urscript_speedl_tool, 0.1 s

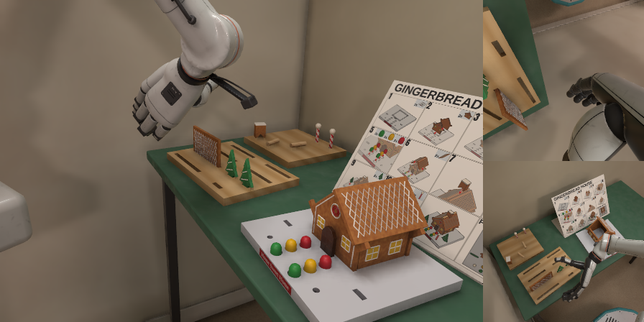R -124 210 857, 3 25 97, -76 64 -14, 136, tips 21 -27 168, 30 161 169, 6 161 171, -18 162 165, -40 159 138. Base. Camera 1181, 1 37 93, 100 -3 0

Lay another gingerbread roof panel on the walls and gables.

speedl(in_tool([-0.048, -0.039, 0.115, 0.65, 0.09, 0.67]), a=5)
rq_move(0)
set_thumb([0.000, 0.000, 0.000])
set_index([0.000, 0.000, 0.000])
set_middle([0.000, 0.000, 0.000])
set_ring([0.000, 0.000, 0.000])
set_little([0.000, 0.000, 0.000])
set_base([0.000, 0.000, 0.00])
